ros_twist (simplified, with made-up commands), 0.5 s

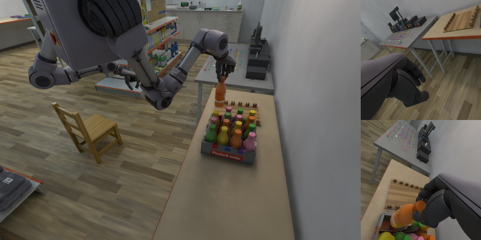R 517 -221 1117, 1 -4 -100, 98 18 0, 21, tips 15 28 124, 22 63 125, 5 65 125, -12 43 55, -28 40 51. L 267 276 965, 5 -11 -99, -100 3 -5, 20, tips 15 -29 124, 22 -64 125, 5 -65 125, -11 -41 66, -27 -38 60. Base. Camera -167 -704 1496, 50 60 -62, 75 -66 -2

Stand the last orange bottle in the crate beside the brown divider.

right_twist: {linear: {x: 0.000, y: 0.001, z: -0.164}, angular: {x: -0.01, y: 0.00, z: 0.00}}
right_gripper: {position: 0.006}
right_thumb: {thumb_x: 0.000, thumb_y: 0.000, thumb_z: 0.000}
right_index: {index_x: 0.000, index_y: 0.000, index_z: 0.000}
right_middle: {middle_x: 0.000, middle_y: 0.000, middle_z: 0.000}
right_ring: {ring_x: 0.000, ring_y: 0.000, ring_z: 0.000}
right_little: {little_x: 0.000, little_y: 0.000, little_z: 0.000}
left_twist: {linear: {x: 0.000, y: 0.000, z: 0.000}, angular: {x: 0.00, y: 0.00, z: 0.00}}
left_gripper: {position: 0.021}
left_thumb: {thumb_x: 0.000, thumb_y: 0.000, thumb_z: 0.000}
left_index: {index_x: 0.000, index_y: 0.000, index_z: 0.000}
left_middle: {middle_x: 0.000, middle_y: 0.000, middle_z: 0.000}
left_ring: {ring_x: 0.000, ring_y: 0.000, ring_z: 0.000}
left_little: {little_x: 0.000, little_y: 0.000, little_z: 0.000}
cmd_vel: {linear: {x: 0.000, y: 0.000}, angular: {z: 0.000}}
